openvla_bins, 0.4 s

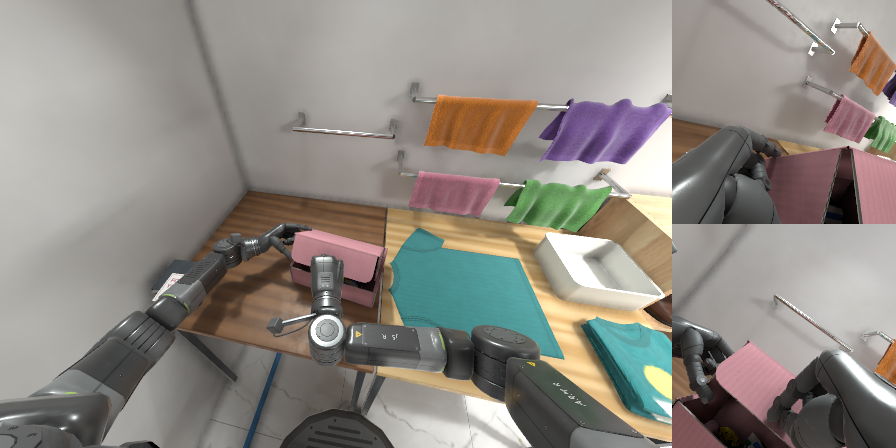R -40 112 627, -3 0 100, -3 -100 0, 0, tips 10 51 119, 22 44 123, 6 45 63, -11 43 56, -22 41 51. L -104 60 741, 93 35 10, -26 84 -48, 66, tips 18 9 123, 15 -101 125, 6 -44 74, -10 -40 66, -21 -39 59. Base. Head 8 42. Camera 1425, 0 -73 -68

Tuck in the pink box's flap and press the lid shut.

128 127 126 128 128 128 0 129 128 129 127 128 128 128 128 128 128 128 128 128 128 128 127 126 125 144 133 123 132 127 128 128 128 128 128 128 128 128 128 128 128 128 128 128 128 128 128 128 128
